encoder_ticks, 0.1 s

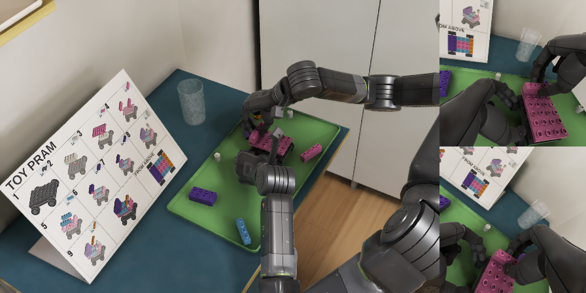R joints 55 18 -47 109 23 -99 48, 514 -49 86, 6 2 -100, 99 10 6, 11, tips 15 34 124, 24 60 125, 6 60 125, -10 43 56, -22 42 51. L joints 34 28 -46 118 25 -63 92, 473 -2 41, 10 -77 -64, -97 -21 11, 44, tips 16 -17 124, 24 -76 125, 6 -76 125, -10 -40 66, -21 -39 59. Torso joints 264. Base. Camera -26 767 1034, 44 -54 -71, -82 -57 -8
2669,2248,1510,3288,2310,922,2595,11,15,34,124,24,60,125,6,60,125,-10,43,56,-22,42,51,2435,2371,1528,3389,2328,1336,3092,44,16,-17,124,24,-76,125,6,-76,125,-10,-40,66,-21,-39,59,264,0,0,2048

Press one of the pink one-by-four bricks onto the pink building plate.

2666,2249,1508,3286,2309,925,2595,0,17,49,119,22,52,122,6,52,122,-10,43,56,-22,42,51,2432,2371,1525,3386,2321,1336,3091,41,9,-20,124,24,-75,125,6,-77,125,-10,-40,66,-21,-39,59,264,0,0,2048
